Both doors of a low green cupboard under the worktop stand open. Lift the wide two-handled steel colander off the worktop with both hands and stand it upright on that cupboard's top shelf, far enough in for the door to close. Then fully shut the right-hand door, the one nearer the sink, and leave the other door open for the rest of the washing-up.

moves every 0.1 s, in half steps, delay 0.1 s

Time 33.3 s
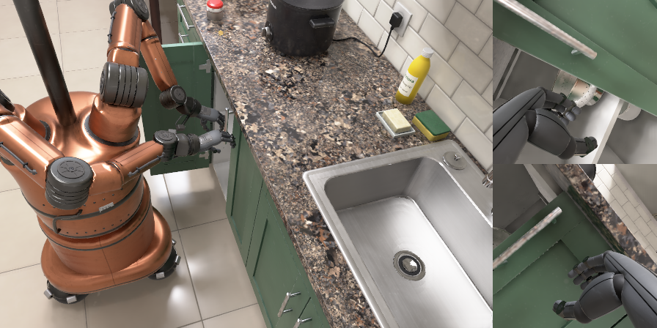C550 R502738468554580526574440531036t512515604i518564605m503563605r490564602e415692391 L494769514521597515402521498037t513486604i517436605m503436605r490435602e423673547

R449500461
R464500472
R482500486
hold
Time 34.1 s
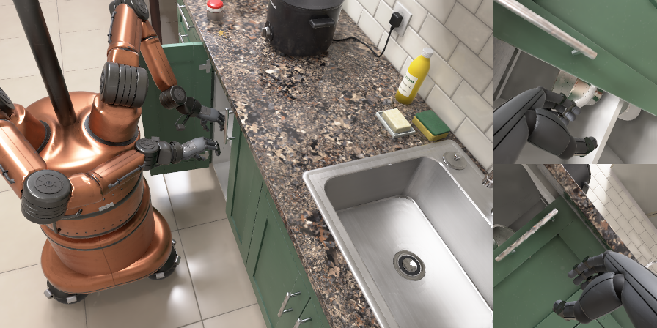C550 R492738460554580526574440532036t512515604i518564605m503563605r490564602e406692380 L494769514521597515402521498037t513486604i517436605m503436605r490435602e423673547

hold
hold
hold
hold
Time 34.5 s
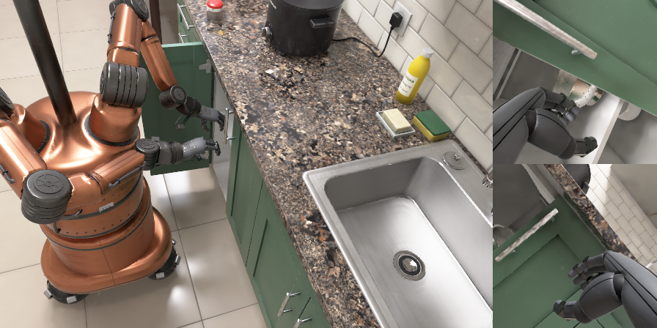C550 R492738460554580526574440532036t512515604i518564605m503563605r490564602e406692380 L494769514521597515402521498037t513486604i517436605m503436605r490435602e423673547

done
